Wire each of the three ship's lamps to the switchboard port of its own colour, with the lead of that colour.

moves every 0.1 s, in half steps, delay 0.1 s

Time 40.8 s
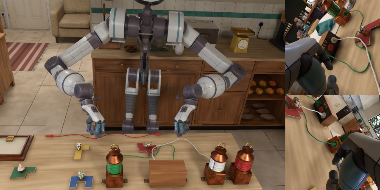C531 R446734530486592463570483431006t524539633i527577635m508554593e369696656 L569735539518593467558517580006t524461634i527423635m509446593e664692649

R399500536491530502500 L456500541492468496500
R399500536491530502500e464474575 L456502541492468496500e444564492
R399500536491530502500e467470573 L455502539492468496500
R399500536490530503500e470472570 L455504539492468496500
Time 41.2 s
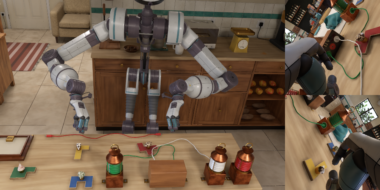C531 R424733537477589461553478418006t524539633i527577635m508554593e360691673 L560735548526591467538522590006t524461634i527423635m509446593e654706649

R401508535491530502500 L454512542493468498500
R401510535491530502500 L454516542495468496500
R401518535491528502500 L453520541494470495500
R404528535492528503500 L453530538494470495500
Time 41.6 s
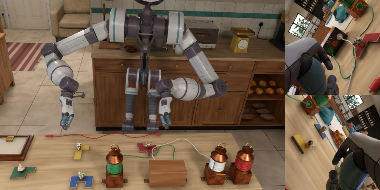C531 R402735545469587462534473410006t524539633i527577635m508554593e355685688 L550736557534589469517527595006t524461634i527423635m509446593e639721648

R411532532492526503500 L460534533495472496500e424548500
R422532526492524503500 L466532528495476496500
R442526519494518502500 L474526522498482497500
R462520513497512502500 L482522516500488497500
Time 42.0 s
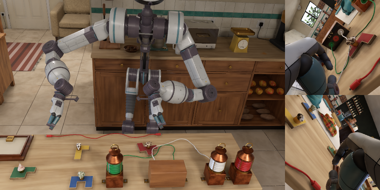C531 R383741551461585463518468407006t524539633i527577635m508554593e354685699 L542743564541587471499532595006t524461634i527423635m509446593e624731648

R482508506 L490510507
L497504502499498498500
hold
R500500500
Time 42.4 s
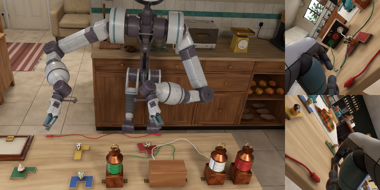C531 R380743552459584464515467407006t524539633i527577635m508554593e355687702 L541744566543586472495533594006t524461634i527423635m509446593e619734649

R500500500502502499500 L500502500
R502504499504502495500 L499504498505500504500
R504508499508504491500 L496508498509498508500
R504514499515506486500 L493514498514496515500
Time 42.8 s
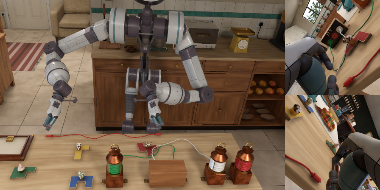C531 R380743552461586466513468406006t524539633i527577635m508554593e355687701 L540745565542587475495530595006t524461634i527423635m509446593e618734649

R506516498520506483500 L492518499516494518500
R506518498521508482500 L492518496517494520500
R506520498522508479500 L492518496518494521500e486510505
R509520498522508479500 L490520497518494521500e486510505
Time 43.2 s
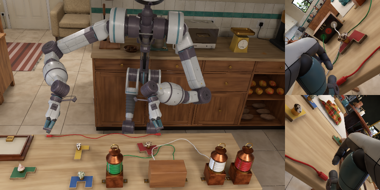C531 R382748553470594481504481402006t524539633i527577635m508554593e354685696 L538749565530594487487517598006t524461634i527423635m509446593e615737651

R506520498521508482500 L492522499517494520500e486510511
R506528498515506486500 L494530499511496514500e492508516
R503538500508504491500 L497538500505498506500e500506517
R501536502 L500536500
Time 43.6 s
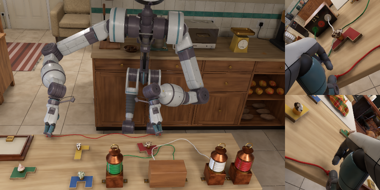C531 R384753553481598494498494400006t524539633i527577635m508554593e355686690 L536755566519598498482505598006t524461634i527423635m509446593e612738653

R500524500 L500524500
R500518500500500500500 L500516500
R500516500 L500512500
L500510500
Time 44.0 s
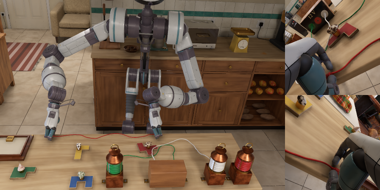C531 R384759553482598495498495400006t524539633i527577635m508554593e357690690 L536760566519598498482505598006t524461633i527423635m509446593e613739655

L502510499501500502500
Rt500501501 Lt500500501i499500501
Lt501499500i500501500m500500499
R500506500i499500501 Lt501496499i501503499m500500496
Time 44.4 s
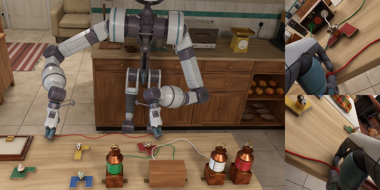C531 R384759553482598495498495400006t524540633i527577635m508554593e357690690 L536760566517598498482505598005t524460633i526423634m509446593e613739655

Lt501493498i501506498
Rt501500501 Lm500500496
L499506498i500503500m500500496
Lt500502501i499498501m500500496
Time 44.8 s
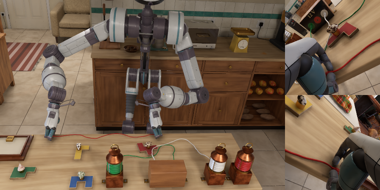C531 R384759553483598495498495400005t524540633i526577635m508554593e357690690 L536760566517598499482505598000t524454631i527429632m509446588e613739656

Lt500504503i499496503m500500496
Rt500503500i500496500 L498504501499498498500t500500501i500500502m500500498
R501506502500502500500t500504500 L497504502499496498500t501495499i501505500
R501506502500504500500t500504500i500495500 L497504502502496499500t502489496i502510496m500500498
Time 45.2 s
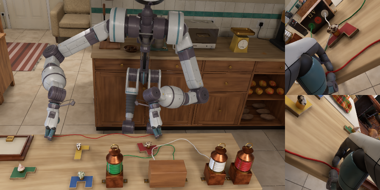C531 R384759553483598495497495400003t524541633i527575635m508554593e357690690 L536760566518598498481505598000t524455631i527428633m509446584e613740656

Rt500503500i500496501 L498504501502496499500t501489496i501510496m500499497
Rt500503500i500496501 Lt501490496i501509496m500500497
R500506503t500503500i500496501 Li502509496m500499497
Rt500504500i500495500 Li502510496
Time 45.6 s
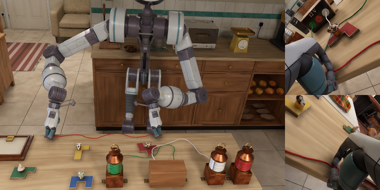C531 R384759553483598495496494400000t524545633i527571635m508554593e357690690 L536760566518598499479505598000t525451631i528431633m509445581e611740655

Rt501499500i500500501 Lm500499498
Rt501504497i501496498m500500498 Lt501490496
Rt502511494i502490495m500499496
R503498500t502514493i503487493 L498498501
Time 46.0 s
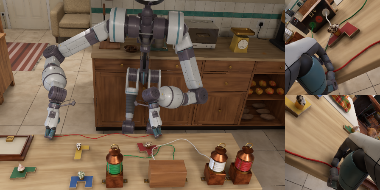C531 R384759553483598495496494400000t524547633i528569634m508554592e357690690 L536760566518598499479505598000t524451631i528431633m509444579e611740655

R510482500501498502500i502488494m500500496 L500488500502502499500
R527462499501494502500t502510496i501490495m500500496 L508472497499504498500t502489495i502511495
R547444499500492503500t501506498i499494497m500500496 L514458492499506498500t502493497i501508497m500500499
R566440501498490504500t501503499i500496498m500500496 L520450490499508498500t501496499i500505499e525480476
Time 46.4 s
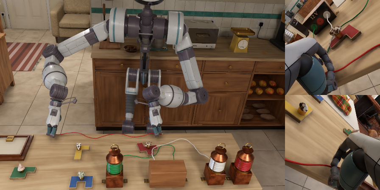C531 R388753553482598495499495400000t523549632i529567635m508554586e356689690 L537756565519598498481506598000t524450632i529432634m509444579e612740654

R580440500498486504500t501502499i499497499m500500497 L526440488499512498500t501498499i499504499
R590450500498482504500m500501498 L538442481498516497500t501498499i500503499m500501503
R597462499498478504500m500501500e511514472 L548450474495522496500m500501504
R603478500498476504500m500501502e517524467 L554464469494524495500m500501505
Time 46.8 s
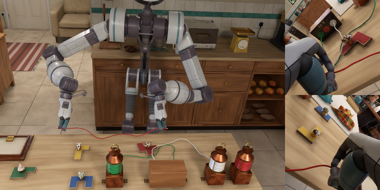C531 R406741553479597491510493401000t523548633i527568636m509554583e357689686 L543744562520598494491508599000t524452633i528432635m509445580e618735650

R607486499498476507500m500500502e523532465 L559474468494526495500m500500504
R607492499498476507500 L559482468496526495500t501496499i500504498
R606490498496476505500 L559484468495526496500
R606494500498474504500 L557486469495528496500t501495498i501505498
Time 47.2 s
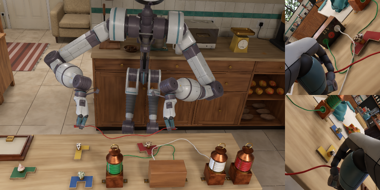C531 R428738553477596484528491404000t523548633i527568636m509555584e362696678 L556738554523596487511511599000t524452633i528432635m509445584e634725650

R606492500498474504500 L560486470494528495500t501494497i501506497
R606490500496476505500 L560486470494526495500
R606492500496476505500 L561488469493526498500t501495498i501505497e573436520
R606492500496474505500 L560488467493526498500t501497499i501503498m500501501e570432520
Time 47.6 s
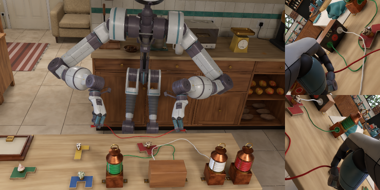C531 R451736553476595478546491412000t523548633i527568636m509554585e370704669 L568735548523595478531514594000t524451633i527432636m509445585e649714654

R606492500496474505500 L560486467495526496500
R604490499498476507500 L559486468495526496500m500500502
R606492500499476506500 L560490470495528496500
R606490500498476504500e551520441 L561492469495528496500
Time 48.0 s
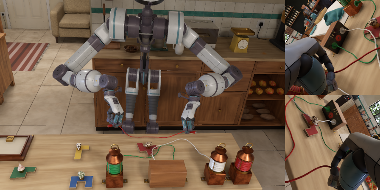C531 R474734553476593471562491422000t523548633i527568636m509554585e380711658 L581732540521593470549516586000t524452633i528432636m509446586e663700657

R604492499496474505500e552516443 L560492467495528496500
R604492499496474505500e557516442 L559492468495526496500
R604490499496474505500e561514444 L560492470494526495500
R604490494496474505500e564508442 L561494469494526495500
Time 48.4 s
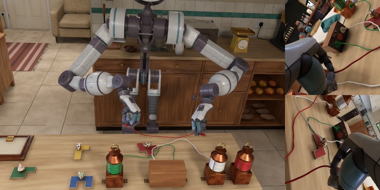C531 R497732553478591464576493435000t523548633i527568636m509554585e392715645 L594730533518591462566517573000t524452633i528432636m509445587e672686660

R603490487496474505500e564502439 L562494466495526496500
R599492475496472505500 L560496467495528496500
R594490462496470505500 L560496467495528496500
R585488446496470505500m500500501 L561494469495526496500
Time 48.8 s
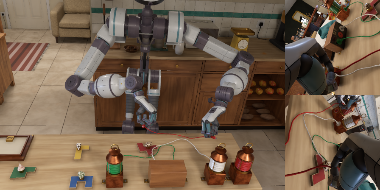C531 R519729549482589458588496453000t523548633i527568636m509554585e406716632 L607728526513589455580517557000t524452633i528431636m509445587e677674661

R576488432496470505500 L563496467494526495500
R562488420496470505500m500500502 L560496467494526495500
R551488411496472505500 L560496467494526495500
R540488404496474505500m500500502 L557496467495526496500
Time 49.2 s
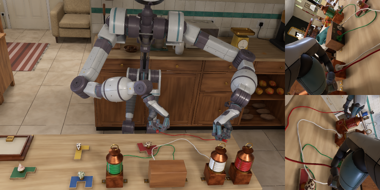C531 R535727533487587452596500473000t523548633i527568636m509554586e419710617 L620727519507586449590517540000t524452633i528431636m509445587e678670659

R532490400496476505500 L554496469496526495500
R525492403497476502500 L549496473495522494500
R521492412497478502500 L543498477495518494500
R515492431497484502500 L532498483498514497500
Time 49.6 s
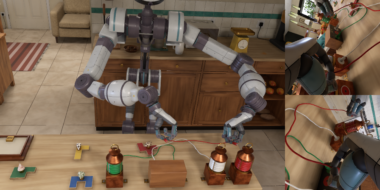C531 R543725513492585448600504491000t524548633i527568636m509554587e429700605 L631726512500584446596515523000t524452633i528432636m509445587e675675655

R510494450497490502500 L523496487498510497500m500500501
R505498471497494500500 L514498492499506498500
Lm500501500
Lm500500499
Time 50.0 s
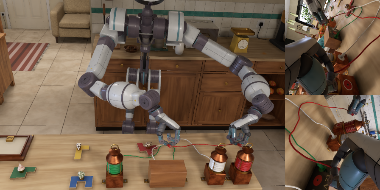C531 R545724503495584446600505498000t524548633i527568636m509554587e435695599 L635726510497583445598514516000t524452633i528432636m509445587e672677651

R498498501500500500500m500500499 Lm500500498
hold
Rm500500498
hold
hold
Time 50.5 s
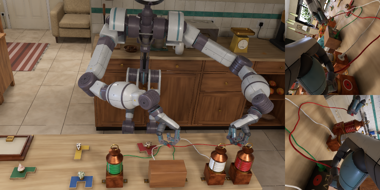C531 R545724504495584446600505498000t524548633i527568636m509554586e435695599 L635726510497583445598514516000t524452633i528432636m509445586e672677651

L502500499
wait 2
R499502498 L500502500
R499512498506500501500 L500510500506502501500
R496524498513500500500 L499522498514502502500
R495538496523500500500 L498538494522504503500
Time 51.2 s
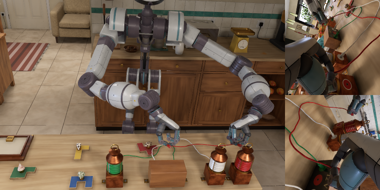C531 R545725504495585448600505498000t524548633i527568636m509554585e435694599 L636727510497584446598514516000t524452633i528432636m509445586e672678650

R492548493530502500500 L498550494530504503500
R492556493534502499500 L497558492534504505500
R491560494534502499500 L497558492536504505500
R489558496533500500500 L496558495534506505500e450506427
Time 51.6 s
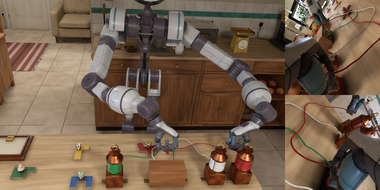C531 R543735503494594466600505498000t524548633i527568636m509554585e441694597 L635737510493593464598514516000t524452633i528432636m509445585e665681640

R491552494527500499500 L498550494530504503500m500500501e451502432
R496540491519502498500 L498540491521502502500e458502444
R497532490510502500500m500500501 L496532488513502500500
R498516491504500502500 L500516490m500500501
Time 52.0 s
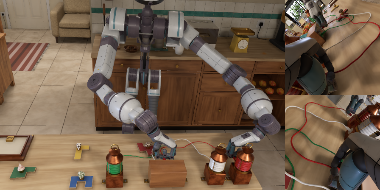C531 R542746502495599485600505499000t524548633i527568636m509554585e450693595 L634748509488598485598514516000t524452633i528432636m509446586e654683626

L499504496
R500500503500500500500
Rm500500499 Lm500500499
hold
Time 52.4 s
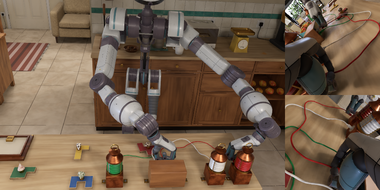C531 R542748502494599488600506499000t524548633i527568636m509554586e452693595 L634750508488598487598514515000t524452633i528432636m509446587e652683622

Lm500500498
hold
R500500497500504503500 L503500500
R500500497499506506500
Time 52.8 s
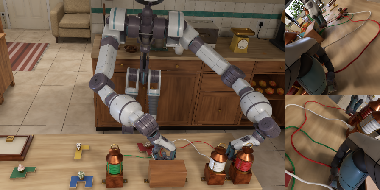C531 R541748502495599487600505499000t524548633i527568636m509554585e452693595 L634750508488598487598514515000t524452633i528432636m509446585e652683622

R500500497498508507500 L503500500
R500502497499508506500 L502500499
R499502496 L501500494
R500500493498500501500 L500500493
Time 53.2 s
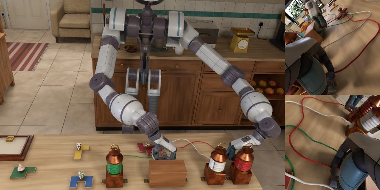C531 R541749501490599487599510493000t524548633i527568636m509554585e452692595 L635750508488598487598514515000t524452633i528432636m509446585e652683622

R501500492 L500500493
R501500492 L500500493
R502498493 L500500493
R501498492 L501500492
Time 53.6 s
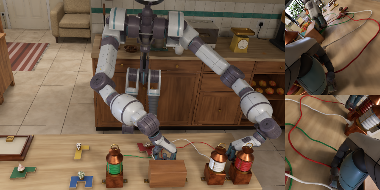C531 R541749499489599487599510493000t524548633i527568636m509554585e454691594 L635750507488598487598514515000t524452633i528432636m509446585e650683621

R500498490 L501498492
R502500489 L500500490t500496498i500504498m500500499
R500502487m500500501 L502502489t500495498i500505498m500500498
R500502487 L502502489i501506497
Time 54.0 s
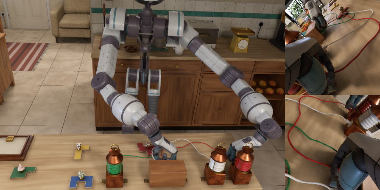C531 R541749498489598487599510494000t524548633i527568636m509554585e455691593 L635750505488598487598514515000t525452633i528431636m509446585e649683619

Lt500494497
Rm500500501
Lt500493497i501507496
Rm500500501 L498502491
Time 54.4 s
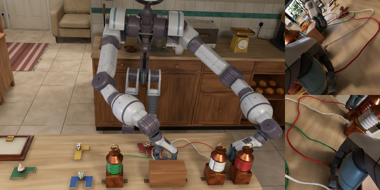C531 R542749498489598486599510494000t525547633i527568636m509554586e456690593 L635750505488598487598514515000t525452633i528432636m509446583e648682618

R499502488 Lt500492496i501508495
R499500486499496498500 L498500487499500498500t501492496
R500498483498492497500 L498498484496500498500
R500498480498492494500 L497496482494500499500t501491496i502509495
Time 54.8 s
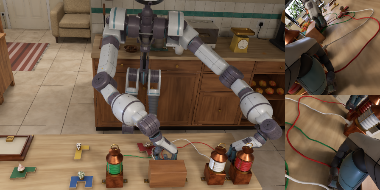C531 R542748498490598486599510495000t525547633i527568636m509554587e456690593 L635750505489598486598513515000t525451633i527432636m509446583e648682618

R502500483498492494500 L496498485
R501500482t499505498i501495497 L498498481497500500500t500490495i502510494m500499499
R502500479
Rt499507498i501495497m500500499 L498500481t500488494i502511493m500499498
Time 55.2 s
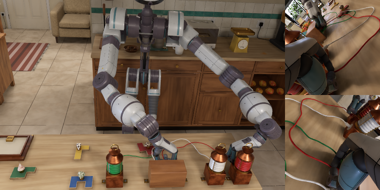C531 R542748497494598484600507501000t526547633i528567636m509554587e458690593 L635750504490598484598513514000t526452633i528432636m509445583e648683618

hold
Rt499508497i501494496m500500498
Lt500487493i502513492m500500498
R500500483t499509496i501493495m500500498 L498500484
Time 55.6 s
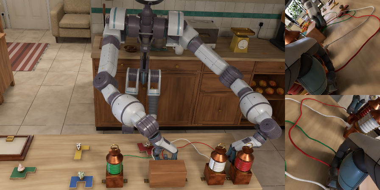C531 R542748497493598484600507501000t526547633i528567636m509554586e458690593 L635750503490598484598513514000t527451633i529432636m509444581e648683617

R500500493 L496500495
R498500501t499510496i501492495m500501498 L498504507t497486492i494509495m500500499
R498500504 L499504508
R498500504t500510495i502490494m500500498 L498502507
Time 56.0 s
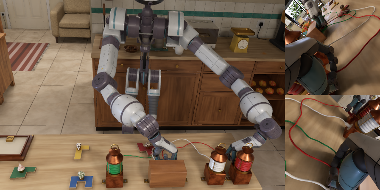C531 R542748497494598483600507500000t526548633i527568636m509555584e456691593 L634749503490598483598513515000t528452634i535434634m509444579e649683619

R500500503t501511495m500500498 Lt501485492i499512493
Rt501510495m500500498
Rt501511494i502489493m500501498
Rt501512494i502488493m500501498 Li494508496
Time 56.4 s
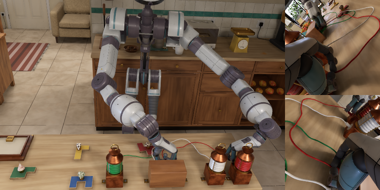C531 R542748497494598484600507500000t525548633i528568636m509555581e456691594 L634750504489598484598513515000t525451634i536436634m509444579e650683620

Rt502513493
Rt502512494 L499498498t502487492i496508495
R503498500t501506496i501494495m500499504 Lt503495495i498501497m500501505
R502500499t500499499i500501499m500498509 L498496491t503507499i497491499m500501511
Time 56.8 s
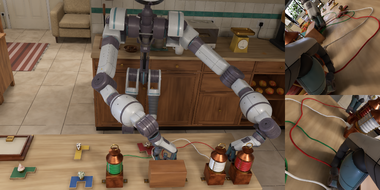C531 R542748497494598484600507500000t524548633i527568636m509556580e456691594 L634750505490598484598513515000t522451634i530434635m509444579e650683620

R501500502t500496500i499505500m500500509e495494496 L500496493t502513501i496486500m499499510
R501498504t500495500i499505500m500500509e490496497 L500498500t501514503i497486501m499499508
R499500508t500496501 L500500510t500510501i499493501m500500505
R499500516t500498500i500501500m500500503 L501500514t500503499m500500502
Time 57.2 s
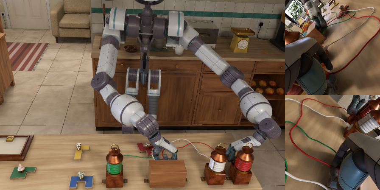C531 R542748497494598484600507500000t524545633i527572635m509555590e455690593 L634749504489598483598513514009t524462634i526421635m508444590e650683620

R500498517 L499496516m500501501
R498498514t500501500 L499498516t500499499
R498500507 L499500508t500499500
hold
